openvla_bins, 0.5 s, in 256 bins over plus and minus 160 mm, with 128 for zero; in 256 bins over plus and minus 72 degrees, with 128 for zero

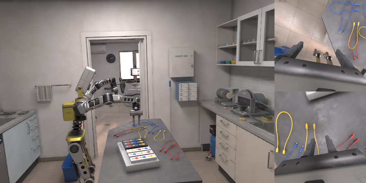R -6 290 1773, 3 100 -7, -98 1 -21, 35. L -223 68 2221, 27 94 18, 25 11 -96, 110. Base. Camera 679, -4 -99 -15

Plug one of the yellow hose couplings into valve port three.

155 192 112 125 150 127 74 128 128 128 128 128 128 255 128 128 128
